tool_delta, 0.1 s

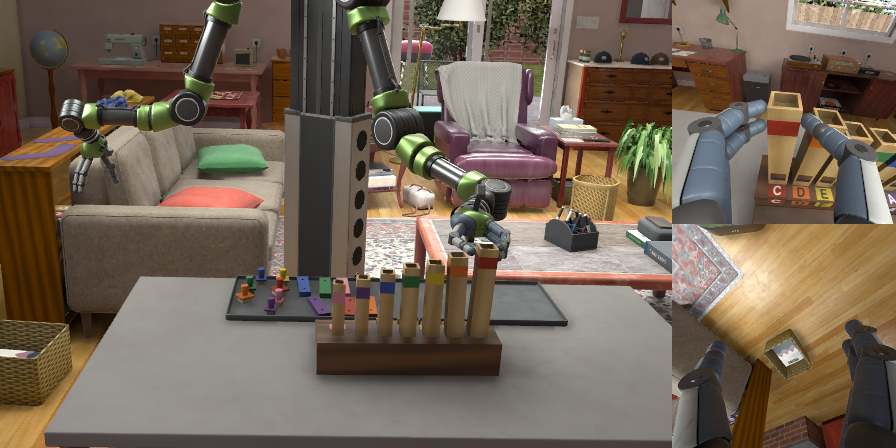R -730 607 2234, 0 100 0, -53 0 -85, 126, tips 0 -75 146, 12 74 147, -12 74 147. L 304 479 1354, 5 18 -98, -100 -1 -6, 37, tips 0 27 145, 12 -27 146, -12 -27 146. Base. Camera 722, 1 31 95, 100 -3 0

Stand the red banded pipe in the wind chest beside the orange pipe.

R500500500500500500500 L500510478492506510502t500500500i500500500m500499500 B500500500
